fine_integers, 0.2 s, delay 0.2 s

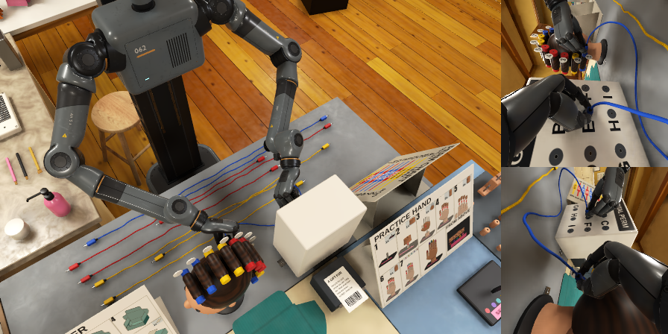R 675 -109 113, 74 -7 -67, 27 94 21, 0, tips 16 34 123, 24 56 124, 6 45 63, -14 43 57. L 670 121 121, 73 7 -68, -28 94 -20, 0, tips 14 -35 123, 24 -56 124, 6 -45 64, -14 -43 56. Camera 1031 -274 1196, -45 29 -84, 56 83 -1
67537,-10859,11276,4253,22707,976,0,1620,3444,12277,2432,5621,12434,560,4502,6345,-1359,4324,5652,66983,12076,12121,-4305,22821,-921,0,1434,-3458,12265,2427,-5555,12399,560,-4494,6382,-1354,-4254,5622

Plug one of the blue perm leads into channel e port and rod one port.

67482,-10931,11158,4296,22689,918,0,1962,4596,11876,2383,4525,11987,560,4508,6344,-1351,4332,5654,66856,12099,12104,-4310,22793,-852,0,1716,-4515,11962,2378,-4510,11952,560,-4501,6382,-1343,-4258,5615
